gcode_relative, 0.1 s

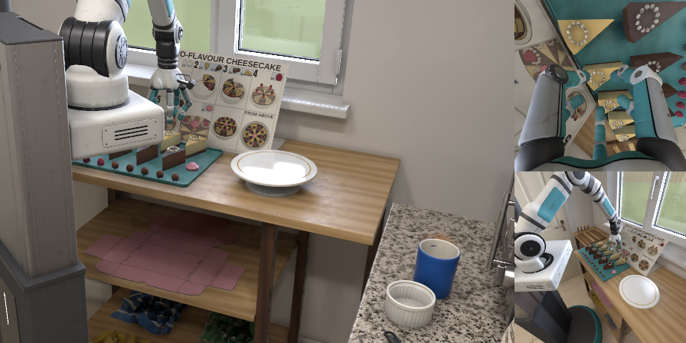R 463 396 110, 0 0 -100, -75 66 0, 60, tips 0 -38 146, 36 -12 146, 22 31 146, -22 31 147, -36 -12 146. Base. Camera -438 -1146 727, 58 71 -41, 79 -61 6

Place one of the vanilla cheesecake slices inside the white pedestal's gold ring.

G91 G1 X2.2 Y0.1 Z-7.2 A0.1 B0.1 C1.2 S60.6
